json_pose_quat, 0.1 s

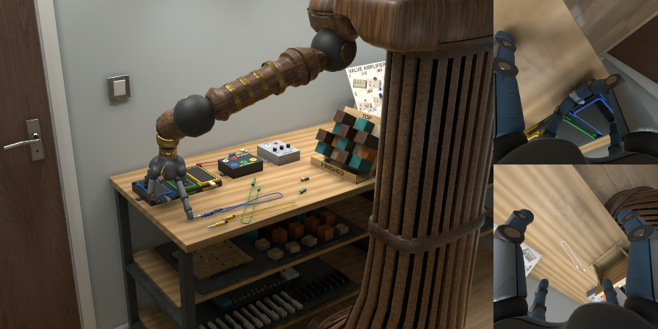R 411 -496 283, 0 0 -100, 0 100 0, 195, tips 0 -110 179, 109 0 179, 0 109 179, -109 0 179. L 524 574 23, 13 2 -99, -12 99 0, 12, tips 0 15 162, 134 0 167, 0 -16 162, -133 0 167. Base. Camera -1158 1356 938, 77 -51 -39, -55 -83 -1
{"right": {"position": [0.411, -0.496, 0.283], "rotation": [0.001, 0.000, -1.000, 0.000], "gripper": 0.195, "thumb": [0.000, -0.110, 0.179], "index": [0.109, 0.000, 0.179], "middle": [0.000, 0.109, 0.179], "ring": [-0.109, 0.000, 0.179]}, "left": {"position": [0.524, 0.574, 0.023], "rotation": [0.064, -0.061, 0.996, 0.005], "gripper": 0.012, "thumb": [0.000, 0.015, 0.162], "index": [0.134, 0.000, 0.167], "middle": [0.000, -0.016, 0.162], "ring": [-0.133, 0.000, 0.167]}, "base": [0.000, 0.000, 0.000]}

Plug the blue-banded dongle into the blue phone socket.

{"right": {"rotation": [0.000, 0.000, -1.000, 0.000]}, "left": {"position": [0.525, 0.574, 0.023], "gripper": 0.000, "thumb": [0.000, 0.014, 0.161], "middle": [0.000, -0.013, 0.161], "ring": [-0.134, 0.000, 0.167]}}
